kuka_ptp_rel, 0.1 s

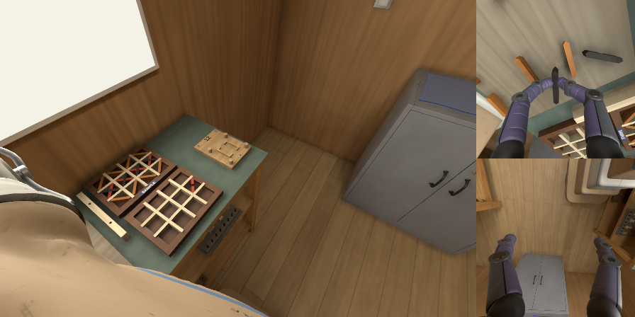R joints -16 133 18 136 -56 26 67, 263 -374 344, 0 0 -100, 0 100 0, 126, tips 0 -74 146, 0 74 147. L joints -9 98 -91 118 12 -20 -37, -12 505 56, 0 0 -100, 54 84 0, 3, tips 0 10 144, 0 -10 146. Torso joints 626. Base. Head 31 49. Camera 79 42 692, 56 34 -75, 52 -85 0

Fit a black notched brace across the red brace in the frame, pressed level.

L: PTP_REL {A1 1.72, A2 0.46, A3 3.16, A4 0.94, A5 -5.09, A6 -0.72, A7 1.98}
L: GRIP(0.0)
